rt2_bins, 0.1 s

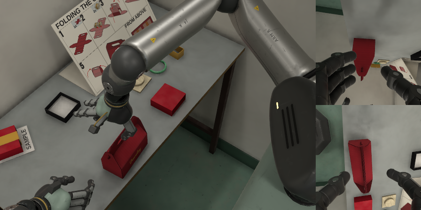R 534 -52 218, 19 1 -98, 98 8 19, 59, tips 0 -39 145, 23 103 129, 0 38 146, -23 100 131. L 544 103 121, 3 -79 -61, 100 4 0, 40, tips 0 30 145, 23 -28 147, 0 -28 146, -23 -28 147. Base. Camera 101 373 1089, 34 -51 -79, -83 -55 0

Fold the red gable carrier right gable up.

1 128 128 128 128 128 128 133 128 128 128 128 128 128 128 128 128 128 128 128 128 128 128 128 128 128 174 128 128 128 128 128 128 128 128 128 128 128 128 128 128 128
